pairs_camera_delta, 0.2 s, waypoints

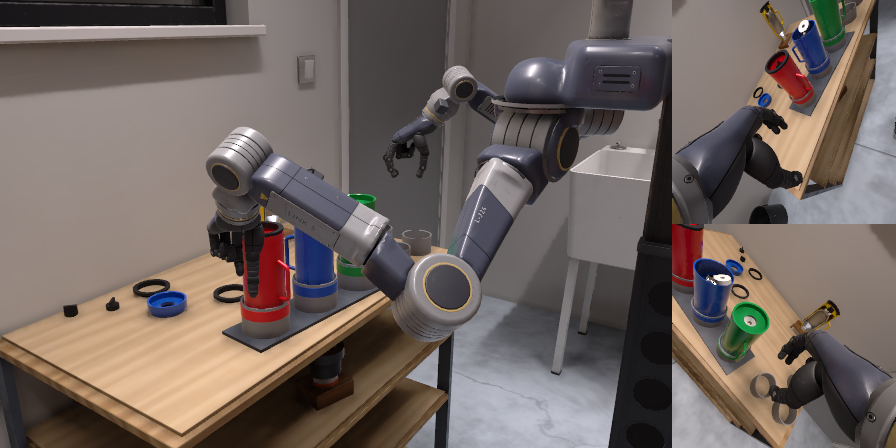R 171 -125 1454, 1 95 31, -96 -8 27, 43, tips 15 17 124, 24 76 125, 6 76 125, -10 40 66, -22 39 59. L -136 83 944, 2 95 30, 27 28 -92, 72, tips 15 -3 124, 24 -90 125, 6 -90 125, -10 -40 66, -21 -39 59. Base. Camera 615, -1 -95 -31

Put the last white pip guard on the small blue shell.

R: position x=-1 y=+0 z=+0 rotation rx=+0.1 ry=+0.0 rz=+0.3 grip=-1 thumb thumb_x=+0 thumb_y=+0 thumb_z=+0 index index_x=+0 index_y=+0 index_z=+0 middle middle_x=+0 middle_y=+0 middle_z=+0 ring ring_x=+0 ring_y=+0 ring_z=+0 little little_x=+1 little_y=+0 little_z=+0 | L: position x=+0 y=+1 z=-1 rotation rx=+0.0 ry=+0.2 rz=+0.0 thumb thumb_x=+0 thumb_y=+0 thumb_z=+0 index index_x=+0 index_y=+0 index_z=+0 middle middle_x=+0 middle_y=+0 middle_z=+0 ring ring_x=+0 ring_y=+0 ring_z=+0 little little_x=-1 little_y=+0 little_z=-1 | base forward=+1 left=+86 turn_left=-14.8
